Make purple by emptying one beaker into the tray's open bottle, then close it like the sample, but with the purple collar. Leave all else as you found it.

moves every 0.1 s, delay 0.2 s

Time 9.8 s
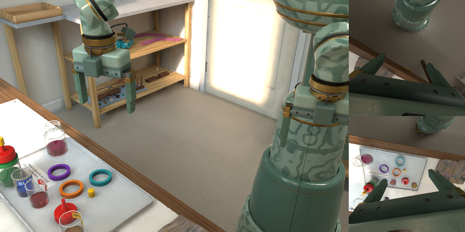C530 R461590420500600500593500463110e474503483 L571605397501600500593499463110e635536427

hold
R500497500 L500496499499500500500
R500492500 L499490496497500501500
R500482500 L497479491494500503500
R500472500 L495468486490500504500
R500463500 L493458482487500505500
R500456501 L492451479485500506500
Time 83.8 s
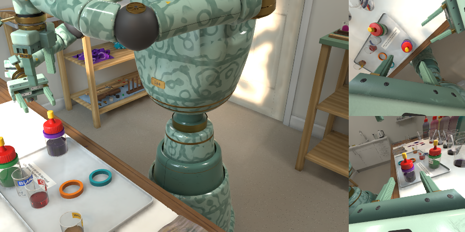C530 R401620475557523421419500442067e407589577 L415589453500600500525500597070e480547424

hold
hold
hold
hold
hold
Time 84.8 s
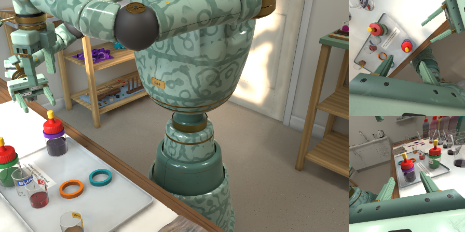C530 R401620475557523421419500442067e407589577 L415589453500600500525500597070e480547424

done
